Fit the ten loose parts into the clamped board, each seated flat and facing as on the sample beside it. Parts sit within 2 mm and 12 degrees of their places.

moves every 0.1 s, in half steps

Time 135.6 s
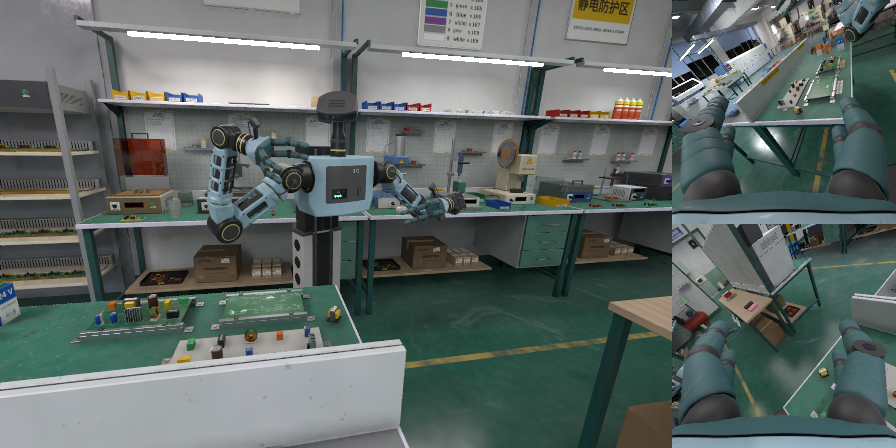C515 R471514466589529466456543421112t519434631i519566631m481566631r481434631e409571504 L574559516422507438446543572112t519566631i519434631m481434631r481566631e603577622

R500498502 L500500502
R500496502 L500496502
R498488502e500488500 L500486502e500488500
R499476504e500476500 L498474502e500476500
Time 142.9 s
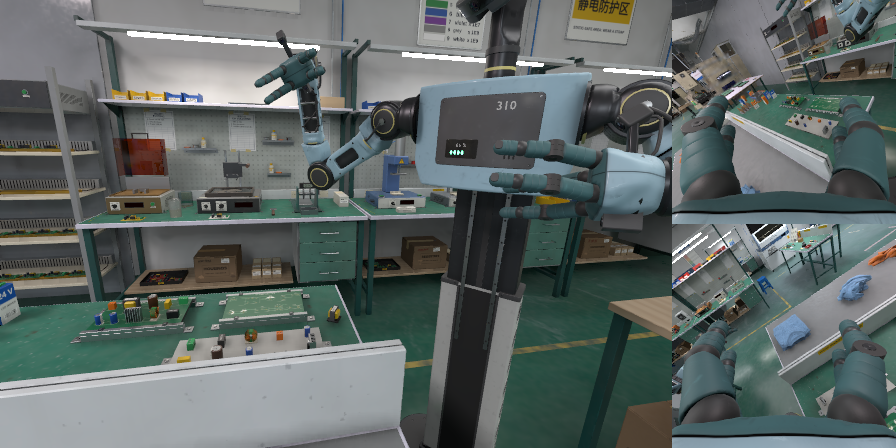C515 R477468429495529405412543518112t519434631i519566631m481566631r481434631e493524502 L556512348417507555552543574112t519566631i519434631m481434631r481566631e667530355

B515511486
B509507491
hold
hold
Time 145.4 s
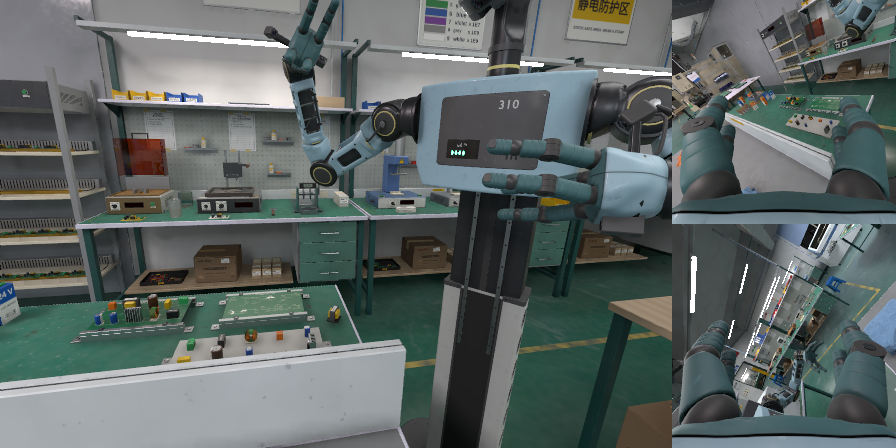C515 R490448415526487404470593479112t519434631i519566631m481566631r481434631e495520503 L554512345418507556554543573112t519566631i519434631m481434631r481566631e664530348

R467408473465454331500e505486517
R423428474470454312500e505484515
R376462469471454298500e503484516
R334514462474458285500
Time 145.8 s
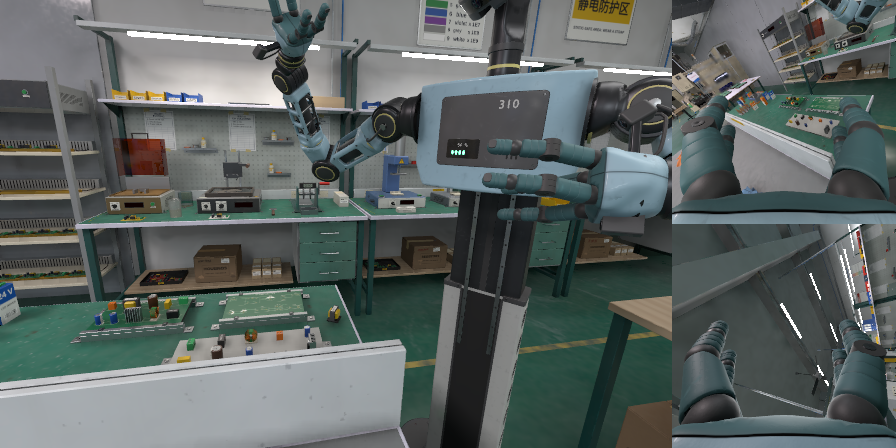C515 R483434411518449416557575467112t519434631i519566631m481566631r481434631e495517506 L554512345418507556554543573112t519566631i519434631m481434631r481566631e664530348

R306580454474468275500
R298656452477480271500e503478516
R313732459479498268500e501474516
R347798482484520274500e501474516
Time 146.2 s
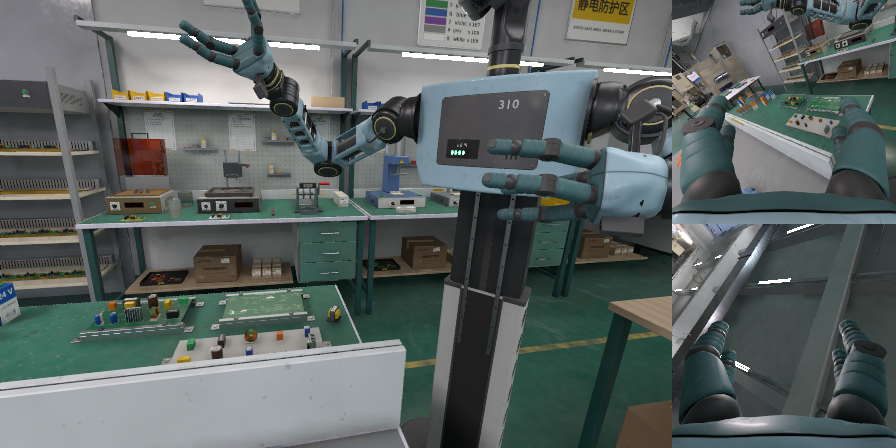C515 R445454403453457423581444481112t519434631i519566631m481566631r481434631e495514508 L554512345418507556554543573112t519566631i519434631m481434631r481566631e664530348

R394840519491544283500e500478514
R440858568504566299500e506490513
R480844625517582319500e514504510
R504810678530588337500e528528508
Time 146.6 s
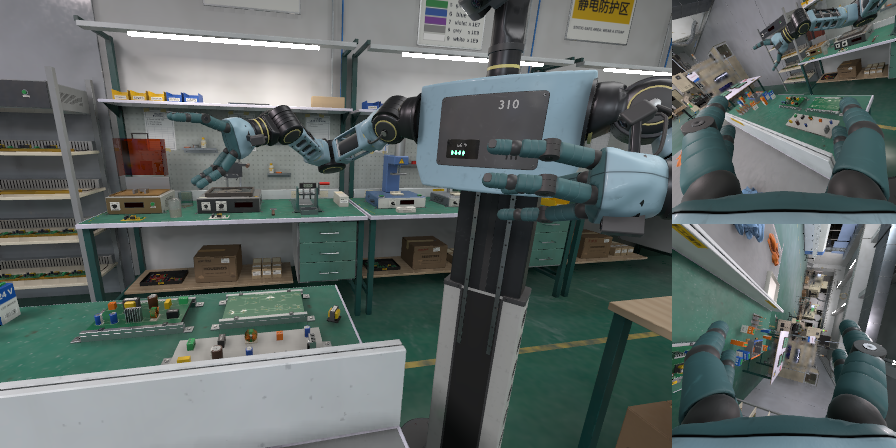C515 R429513411424536446472407477112t519434631i519566631m481566631r481434631e497513511 L554512345418507556554543573112t519566631i519434631m481434631r481566631e664530348

R522762709535578355500e547558501
R537708703528552372500e559580486
R553662664511524391500e563590474
R565628615492502410500e559586464
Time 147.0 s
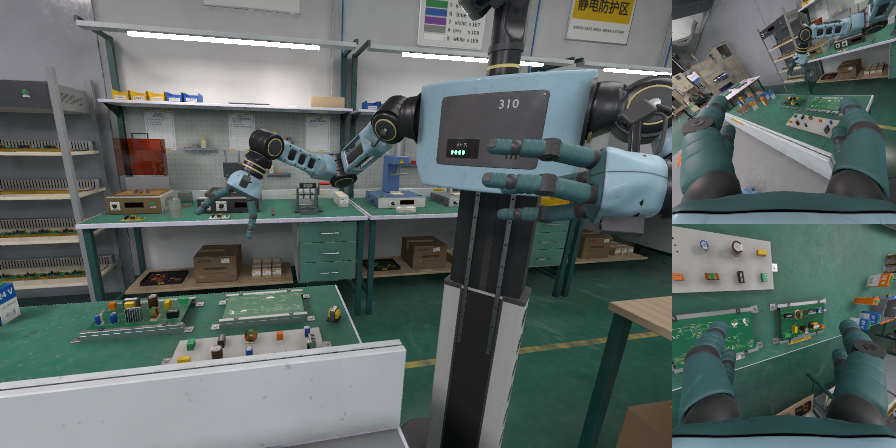C515 R434554445462590477410458487112t519434631i519566631m481566631r481434631e507525510 L554512345418507556554543573112t519566631i519434631m481434631r481566631e664530348

R572604571478490427500e552576459
R571582541470486442500e544564458
R564562520470486454500e536552462
R554546508473488468500e527538467
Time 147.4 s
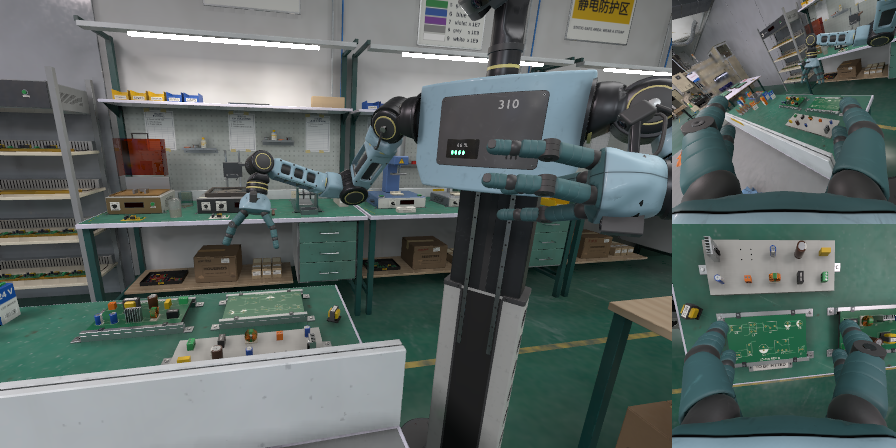C515 R447569454499593462402492484112t519434631i519566631m481566631r481434631e516537503 L554512345418507556554543573112t519566631i519434631m481434631r481566631e664530348

R539528502480490479500e517524477
R522516500
R511506502495498495500
hold
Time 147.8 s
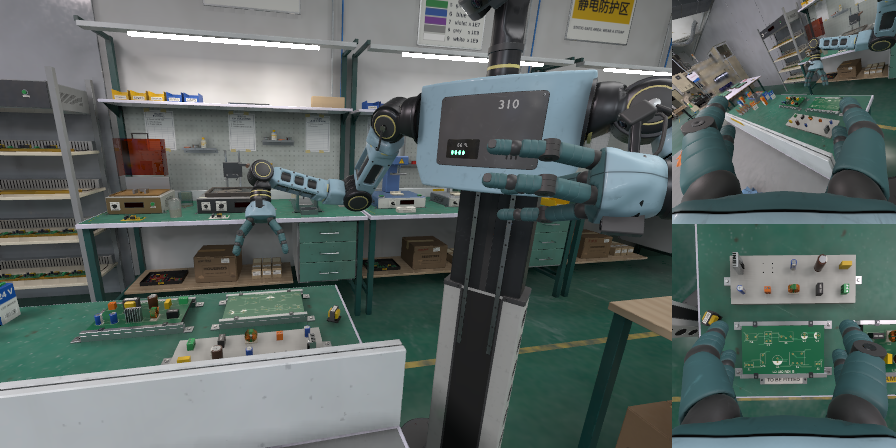C515 R451573454509589454402499480112t519434631i519566631m481566631r481434631e518540500 L554512345418507556554543573112t519566631i519434631m481434631r481566631e664530348

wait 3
R502498500
hold
R502496502
hold
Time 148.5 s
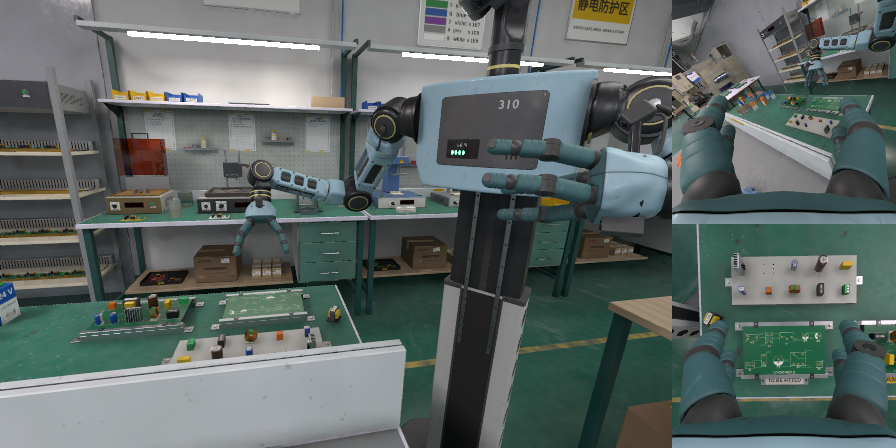C515 R452573454509588454402500480112t519434631i519566631m481566631r481434631e518540500 L554512345418507556554543573112t519566631i519434631m481434631r481566631e664530348

hold
hold
R513520492t500507500i500493500m500493500r500507500
R525542482t500512500i500488500m500488500r500512500
R543564467t500512500m500488500r500512500
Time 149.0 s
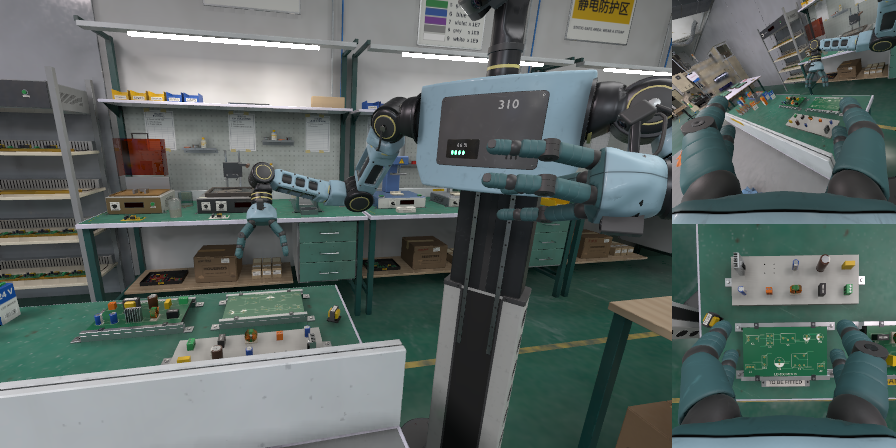C515 R453576453510588454402500480104t519440631i519561632m481561632r481439632e520541500 L554512345418507556554543573112t519566631i519434631m481434631r481566631e664530348

R558574456t500511500i500489500m500489500r500511500
R566578447498498500500t500511500i500489500m500489500r500511500
R572578442t500511500i500489500m500489500r500511500
R573580440t500511500i500489500m500489500r500511500
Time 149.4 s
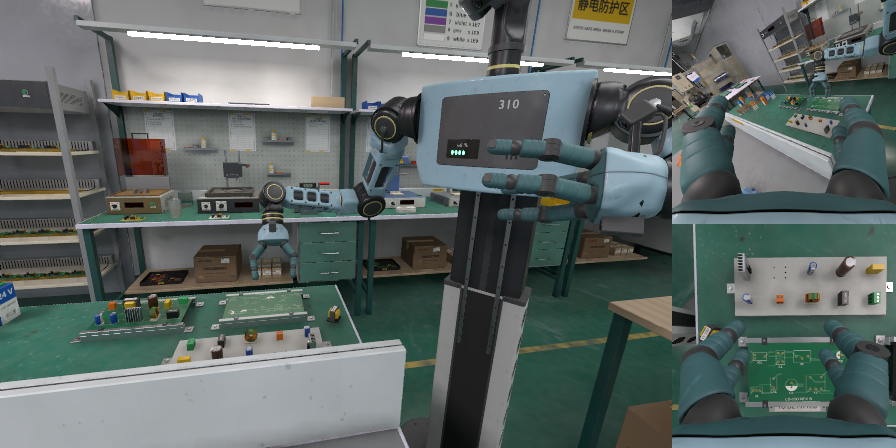C515 R463589445510588454402500479078t519454631i519548632m481548632r481452631e529545497 L554512345418507556554543573112t519566631i519434631m481434631r481566631e664530348

R573580440t500511500i500489500m500489500r500511500
R574574442t500511500i500489500m500489500r500511500
R572566442498500500500t500511500i500489500m500489500r500511500
R570556444t500512500i500488500m500488500r500512500
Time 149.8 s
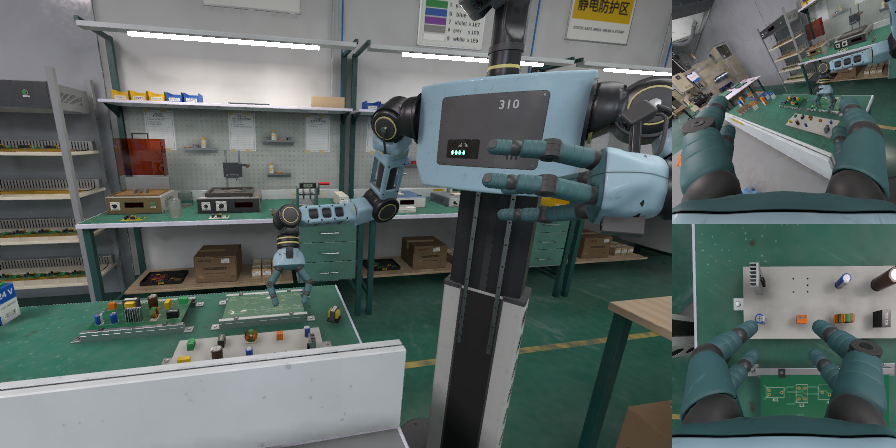C515 R474601435510588453402500479056t519465631i519537632m481537632r481463632e538548494 L554512345418507556554543573112t519566631i519434631m481434631r481566631e664530348

R565544449t500511500i500488500m500488500r500512500
R552532459t500506500i500489500m500493500r500507500
R540520469t500504499i500494499m500494499r500506499
R523510482t500503499i500496499m500495499r500505499
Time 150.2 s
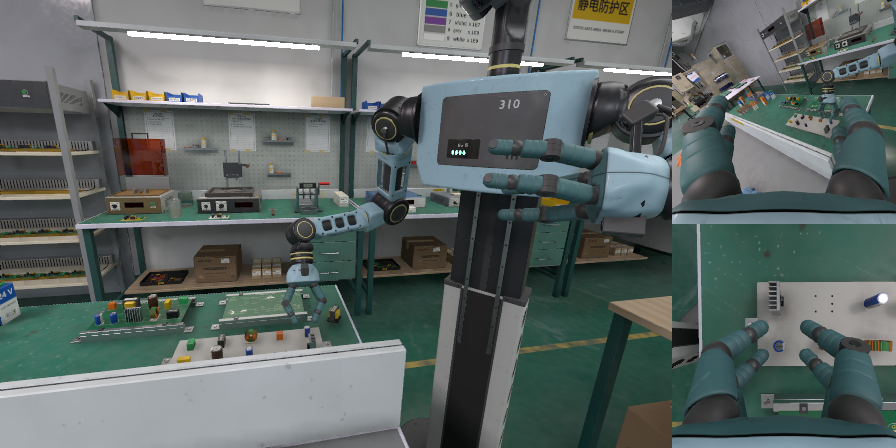C515 R485609426510588453402500479031t519477631i519524632m481526632r481474632e544549491 L554512345418507556554543573112t519566631i519434631m481434631r481566631e664530348

Rt500507498i500492497m500490497r500510497
Rt500501499i500497499m500497499r500503499
Rt500499500i500500501m500500501r500500501
R500500502t500497501m500503501r500497501
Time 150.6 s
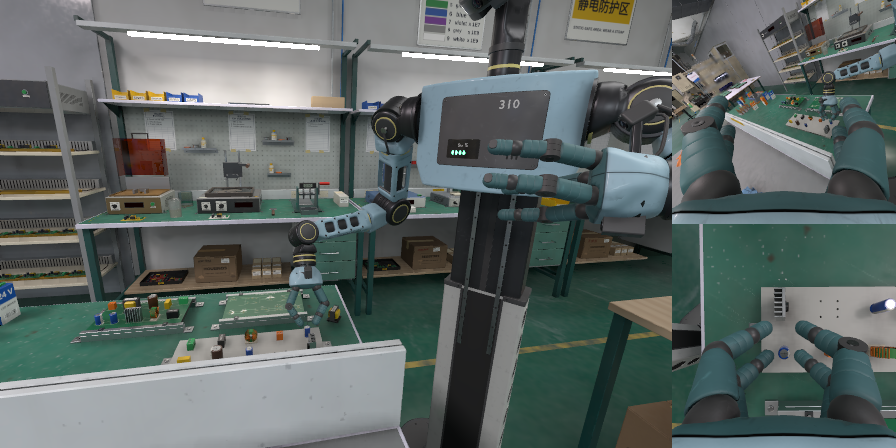C515 R486609425510588453402500479022t519481630i519519630m481520630r481480630e545549490 L554512345418507556554543573112t519566631i519434631m481434631r481566631e664530348

Ri500502501m500502501r500498501
R500506502t500501500i500498499m500497499r500502499
R500516502498500500500t500504499i500492498m500492498r500508498
R500522500t500501500i500497500m500497500r500503500
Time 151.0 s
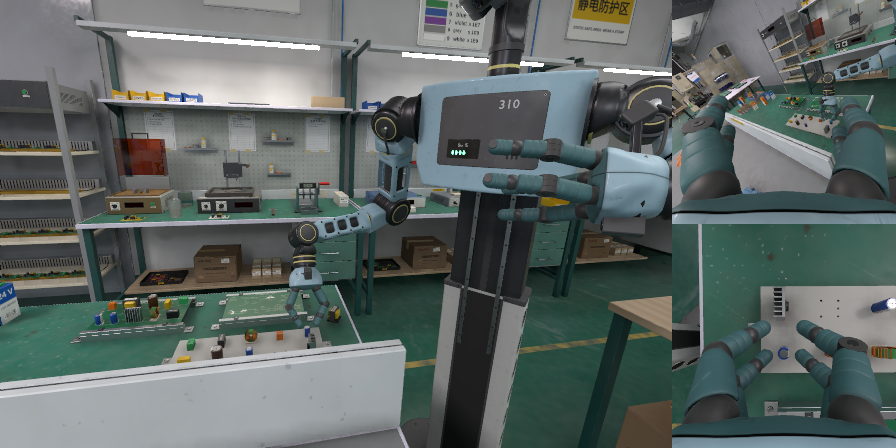C515 R486610425510588453402500479024t519480630i519520630m481519630r481480630e545549490 L554512345418507556554543573112t519566631i519434631m481434631r481566631e664530348

R500524500t500504499i500493498m500494498r500506498
R500518500t500503501i500497501m500498501r500502501
R500512502
R500506502t500503501i500498501m500499501
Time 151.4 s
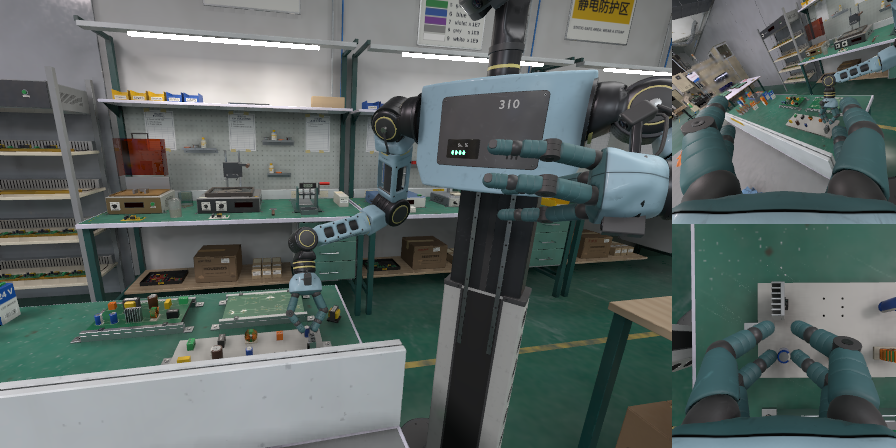C515 R486614425510587452402500479015t519483631i519515630m481515630r481484630e544549489 L554512345418507556554543573112t519566631i519434631m481434631r481566631e664530348

Rt500504501i500497501m500497501r500503501
Rt500505500i500496500m500496500r500504500
Rt500505500i500496500r500499500
Rt500506500i500495500m500501500r500499500
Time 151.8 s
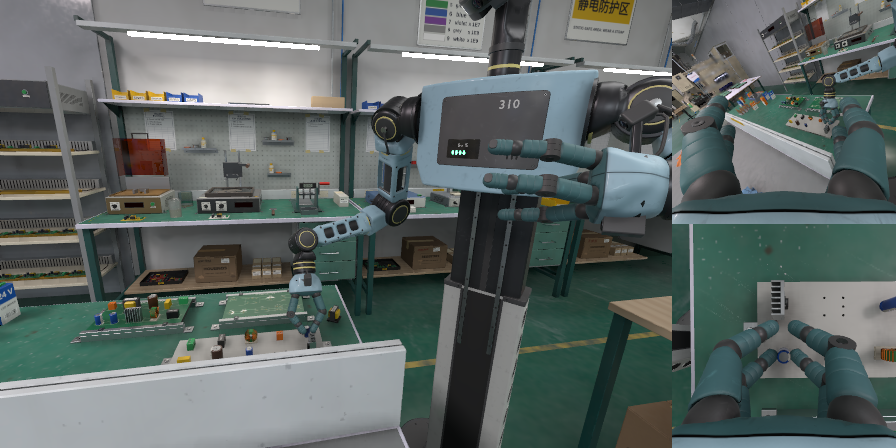C515 R486614425510587452402500479007t519488631i519511631m481514631r481485631e544549489 L554512345418507556554543573112t519566631i519434631m481434631r481566631e664530348

Rt500505500i500495500
Rt500505500i500495500
Ri500497500m500499500r500501500
R502500502t500504498i500495498m500493498r500507498
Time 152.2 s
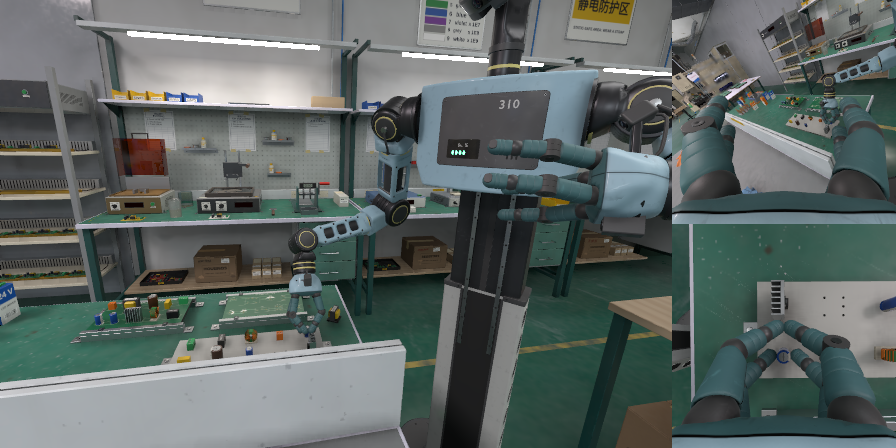C515 R486614425510587452402500479000t519493632i519507631m481515631r481483631e544549489 L554512345418507556554543573112t519566631i519434631m481434631r481566631e664530348

Rt500507496i500490495m500487496r500513496
Rt500505497i500493496m500491497r500509497
R500496502t500503499i500496498m500494498r500506498
R500490502
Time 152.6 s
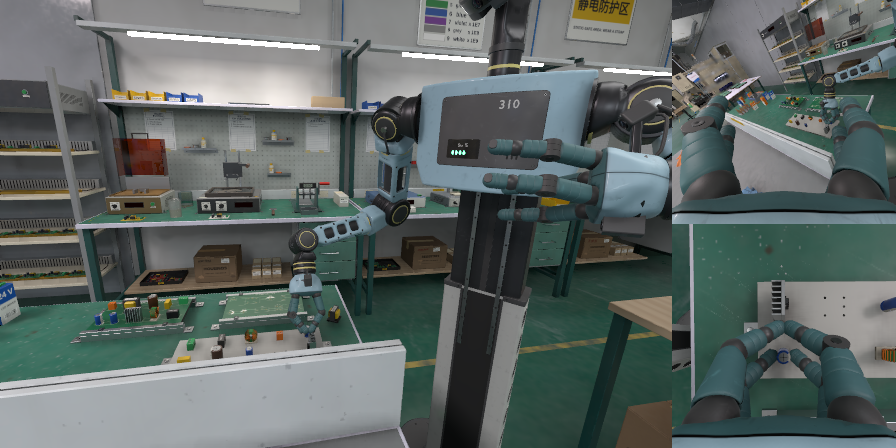C515 R486614425510587452402500479000t519494630i519507631m481513631r481485631e545549489 L554512345418507556554543573112t519566631i519434631m481434631r481566631e664530348

R500480502t500502499
R500472502
R493460505500506500500i500496498
R483454509500516500500
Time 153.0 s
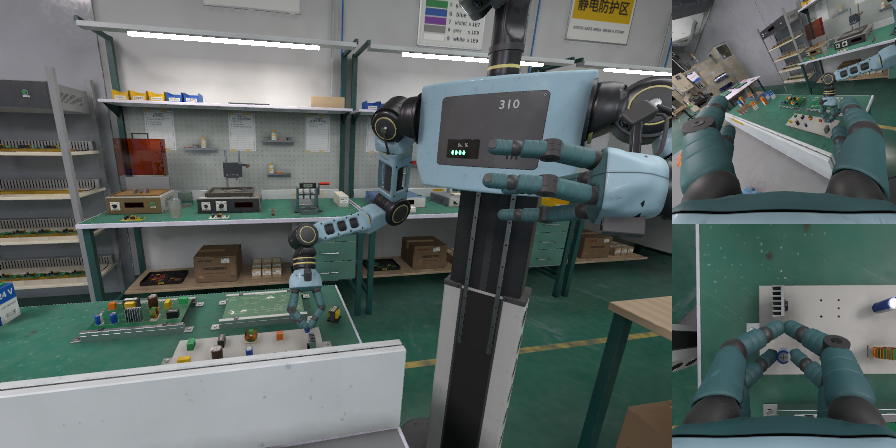C515 R486610425509587452402500480000t519494631i519507631m481513631r481485631e545549490 L554512345418507556554543573112t519566631i519434631m481434631r481566631e664530348

R470456515500528500500t500502499
R458464519500538500500
R451476522500544500500
R447486525500548500500
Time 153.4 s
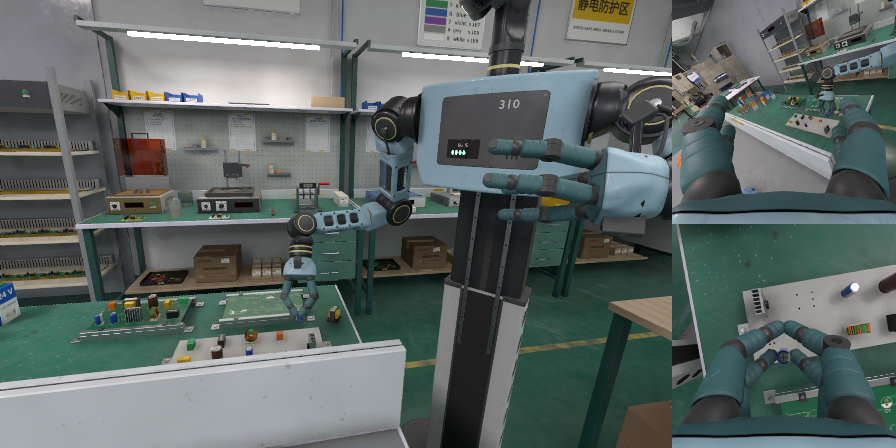C515 R479604427500587452400500499000t519494630i519507630m481513631r481485631e546549490 L554512345418507556554543573112t519566631i519434631m481434631r481566631e664530348

R443494525498548500500e512510472
R444498527498550500500
R444500527500550500500i500497498
R446500527500550500500
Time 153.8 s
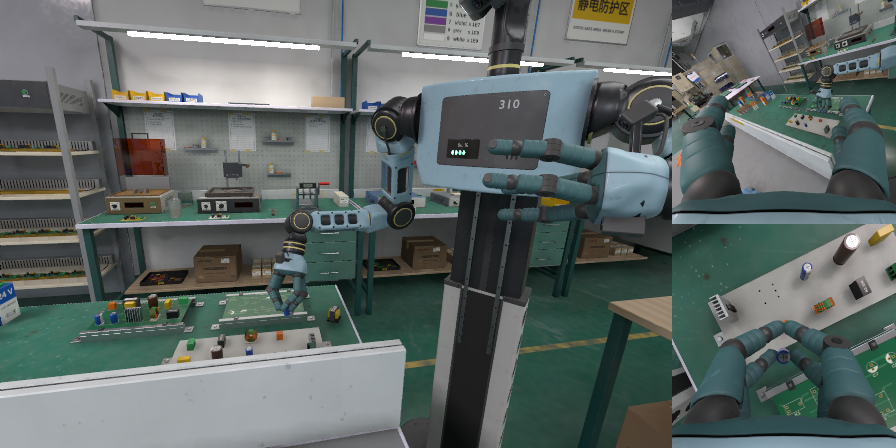C515 R469603432487587453404500528000t519494630i519507630m481513631r481485631e548551485 L554512345418507556554543573112t519566631i519434631m481434631r481566631e664530348

R446498527500550502500t500502499
R446498527500550502500i500497499
R446498527500550502500
R446498527500550500500
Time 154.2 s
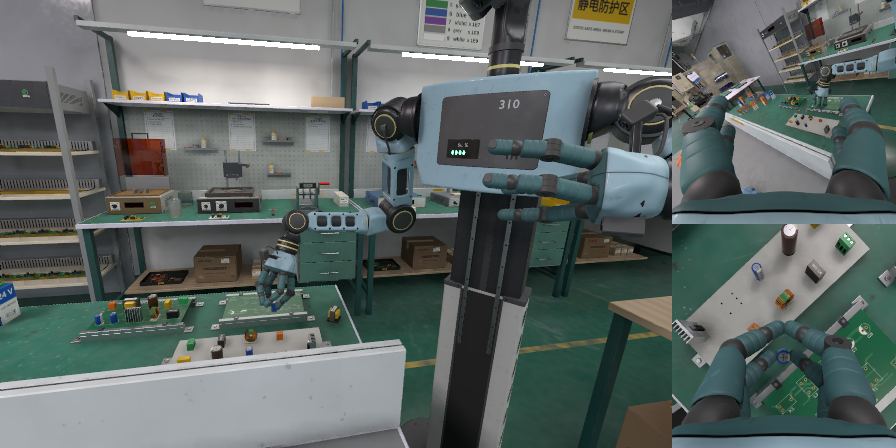C515 R459603436473587459416500555000t519494630i519507630m481513631r481485631e547552480 L554512345418507556554543573112t519566631i519434631m481434631r481566631e664530348

R446500529500550500500
R446500529502550500500
R446500529502550502500
R446498529500550502500
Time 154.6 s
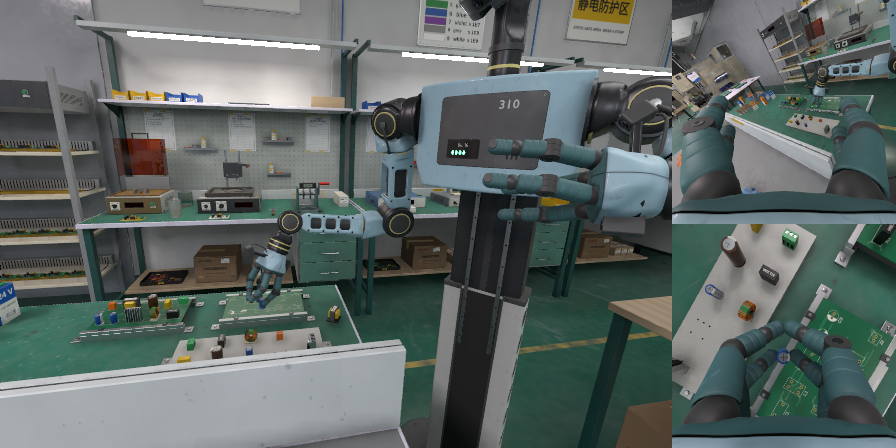C515 R449603441463587468436500577000t519494630i519507630m481513631r481485631e545554473 L554512345418507556554543573112t519566631i519434631m481434631r481566631e664530348

R446498529500550502500
R448500529500550500500
R450504526500548500500
R455510525500544500500
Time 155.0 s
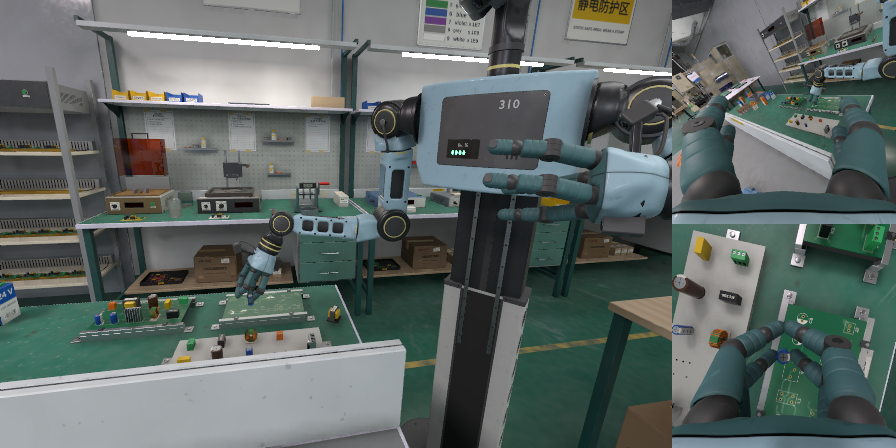C515 R440603446455587480460501592000t519494630i519507630m481513631r481485631e540555466 L554512345418507556554543573112t519566631i519434631m481434631r481566631e664530348

R463518520502536502500
R472524517502528502500
R483524509
R493518505500508500500
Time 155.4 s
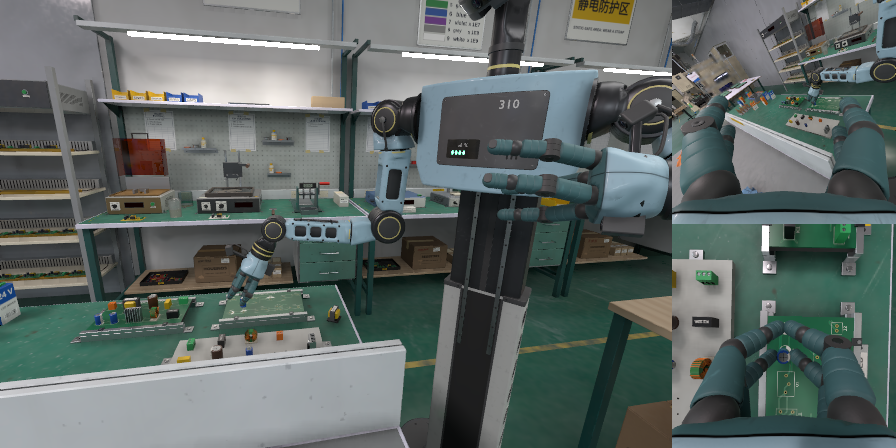C515 R435606449453587488477500597000t519494630i519507630m481513631r481485631e537555462 L554512345418507556554543573112t519566631i519434631m481434631r481566631e664530348

hold
hold
R502500502
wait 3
R503502504500502500500
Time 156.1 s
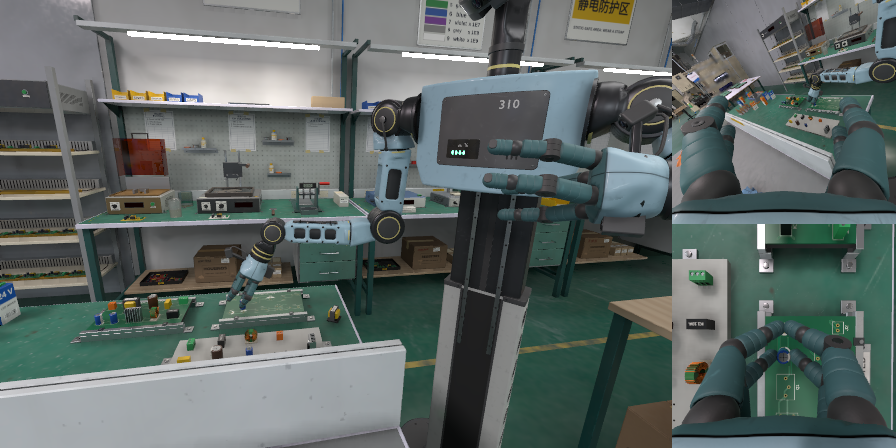C515 R434608449452587490479500598000t519494630i519507630m481513631r481485631e536555461 L554512345418507556554543573112t519566631i519434631m481434631r481566631e664530348

R503504504
R503506504
R503506504
R500506502
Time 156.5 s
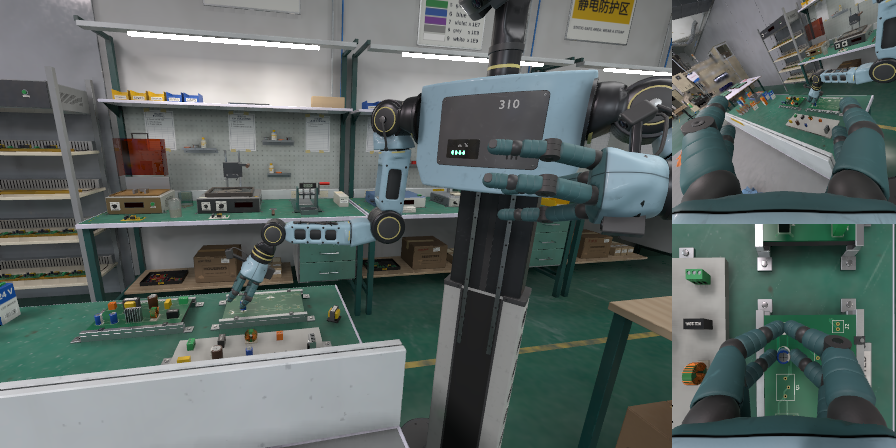C515 R434609449452587490480500598000t519494630i519507630m481513631r481485631e537555461 L554512345418507556554543573112t519566631i519434631m481434631r481566631e664530348

R500506502
Ri500496498
hold
hold
R502504502i500496499
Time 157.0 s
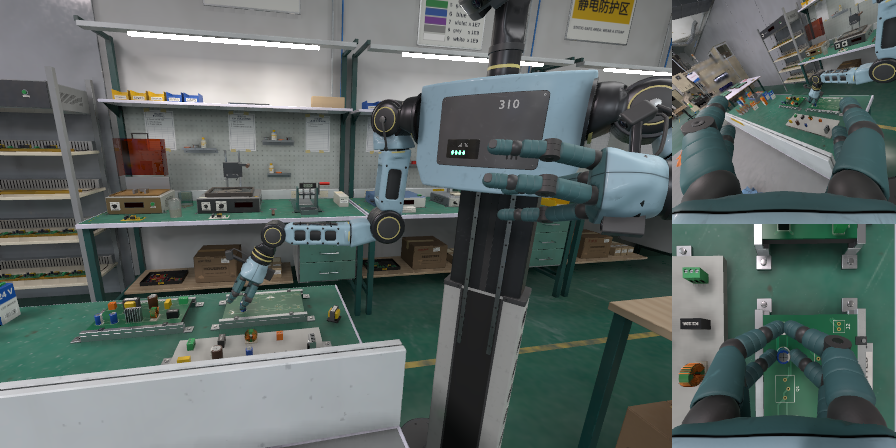C515 R434610450452587490480500598000t519494630i519507630m481513631r481485631e537555461 L554512345418507556554543573112t519566631i519434631m481434631r481566631e664530348

R502508502
Rt500498500i500501500m500497499r500503499
Rt500491501i500508501m500503500r500498500
Rt500486501i500513501m500506500r500495500
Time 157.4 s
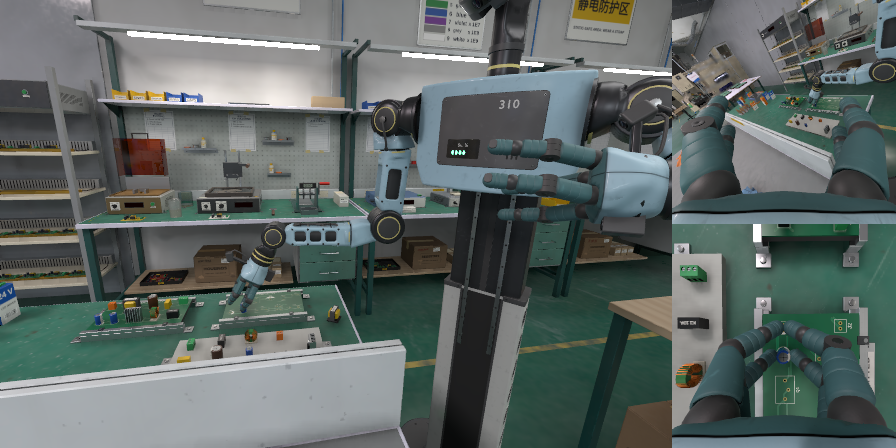C515 R434611450452587490480500598000t519493630i519507630m481513631r481485631e537555461 L554512345418507556554543573112t519566631i519434631m481434631r481566631e664530348

Ri500513501m500507500r500495500
Rt500493500i500508500
Rm500503500
Rm500501500
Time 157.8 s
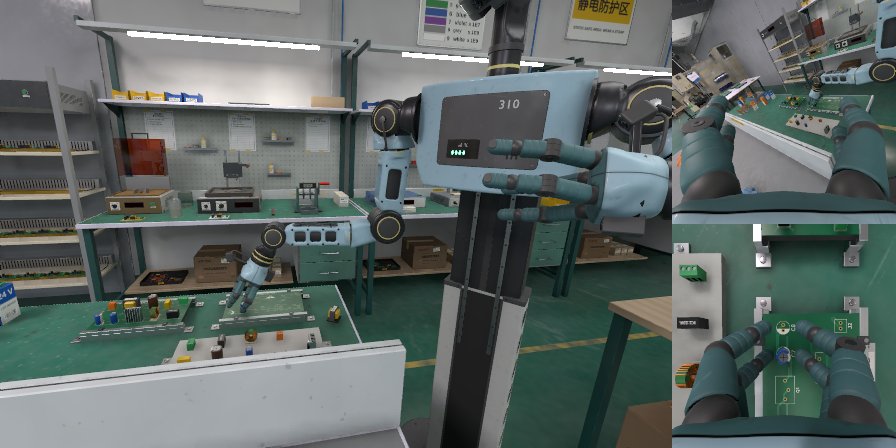C515 R435611450452587490480500598024t519480631i519520631m481520631r481480631e537555461 L554512345418507556554543573112t519566631i519434631m481434631r481566631e664530348

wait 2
R500498502
R500492502
R500484502
R500474502
R502466500
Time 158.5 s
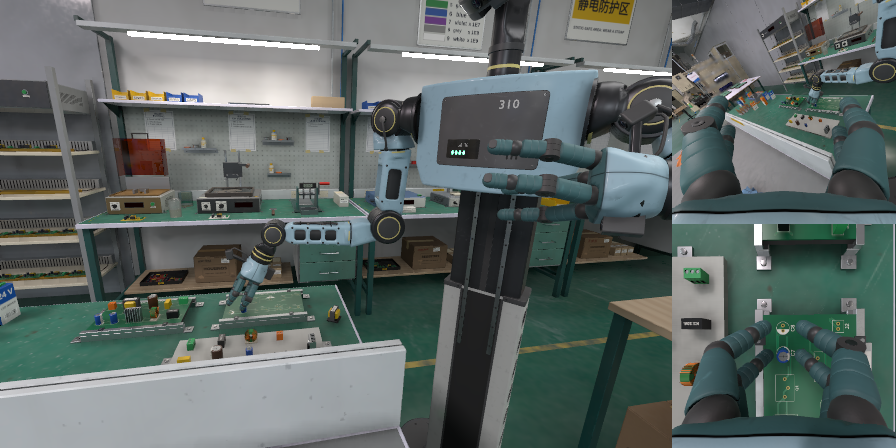C515 R434609450452587490480500598024t519480631i519520631m481520631r481480631e537555461 L554512345418507556554543573112t519566631i519434631m481434631r481566631e664530348

R506464489500494500500
R511470478500486502500t500498500i500502500m500502500r500498500
R516478461500474502500
R520486448498464502500
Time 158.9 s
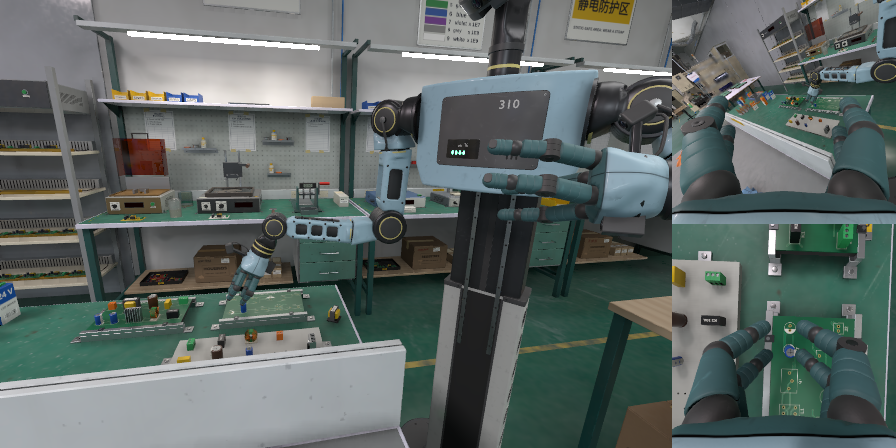C515 R436604446452587487473500596027t519478631i519521631m481521631r481478631e538555461 L554512345418507556554543573112t519566631i519434631m481434631r481566631e664530348

R524492437498458502500
R528496433498456502500
R529498428498454502500
R529500428498452500500
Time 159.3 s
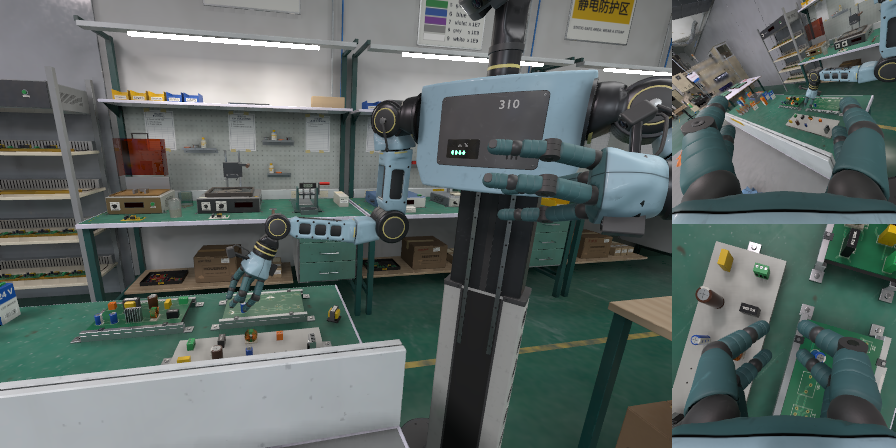C515 R439603436455586477453499588028t519478631i519522631m481522631r481478631e539555463 L554512345418507556554543573112t519566631i519434631m481434631r481566631e664530348

R529500428498452500500
R529500430498454500500e486500516
R529502430498454500500
R530504432498454500500
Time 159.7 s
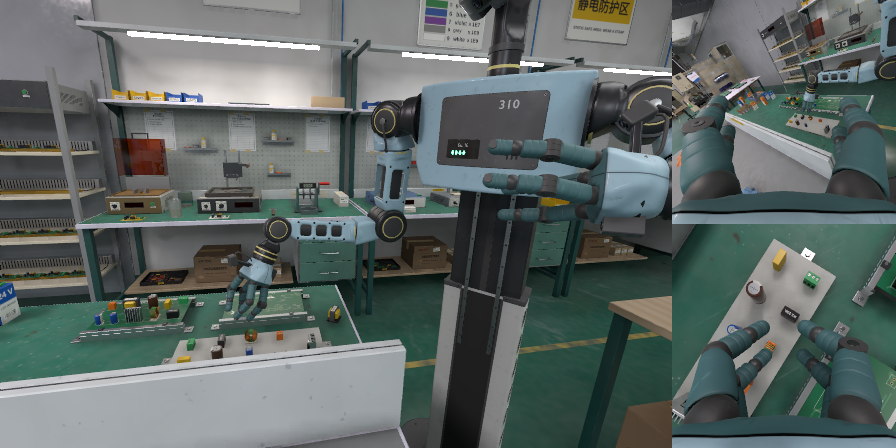C515 R445603422464586464428499570028t519478631i519522631m481522631r481478631e537555466 L554512345418507556554543573112t519566631i519434631m481434631r481566631e664530348

R530508432496452501500
R530514432496454501500
R528520435496456501500
R525526441498460500500
